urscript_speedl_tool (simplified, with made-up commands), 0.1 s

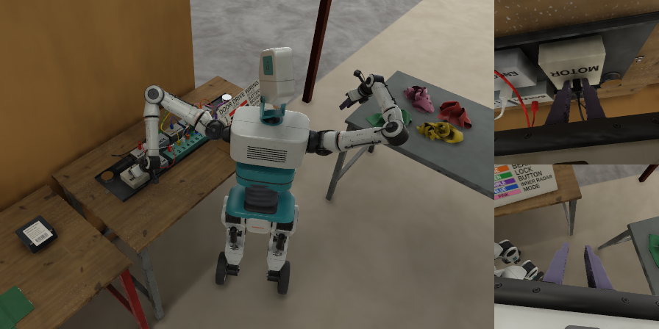R 546 1159 1551, -23 87 44, 89 1 46, 31. L -503 1436 1321, -55 71 45, -63 0 -77, 22. Base. Camera 1496, 3 72 70, 100 -5 0

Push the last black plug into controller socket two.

right: speedl(in_tool([0.000, 0.000, 0.000, 0.00, 0.00, 0.00]), a=5)
right: rq_move(193)
left: speedl(in_tool([-0.007, -0.003, -0.134, 0.00, 0.00, 0.00]), a=5)
left: rq_move(211)
set_base([0.000, 0.000, 0.00])
